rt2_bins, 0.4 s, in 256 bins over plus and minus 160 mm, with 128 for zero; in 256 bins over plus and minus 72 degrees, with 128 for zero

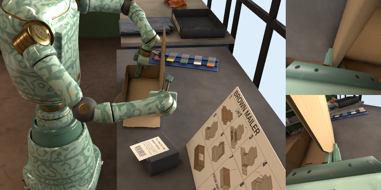R 557 -106 75, -5 93 -36, 100 4 -3, 3. L 423 132 26, -33 -2 -94, 6 -100 0, 9. Base. Camera 555 -1218 794, -6 83 -55, 100 7 0

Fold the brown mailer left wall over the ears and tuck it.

0 128 128 128 128 128 128 254 128 128 117 127 139 128 236 128 128 128
